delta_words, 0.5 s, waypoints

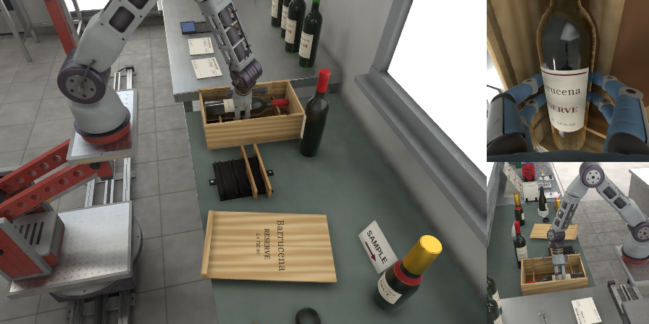R -12 777 1017, -10 88 47, 16 48 -86, 71, tips 18 -43 146, 18 44 147, -18 43 146, -18 -43 147. Base. Camera 835, 0 73 68, 100 -1 0

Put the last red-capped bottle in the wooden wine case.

R right 1 up 7 near 5 open 5t500497500i500502500m500504500r500497499 B500500500
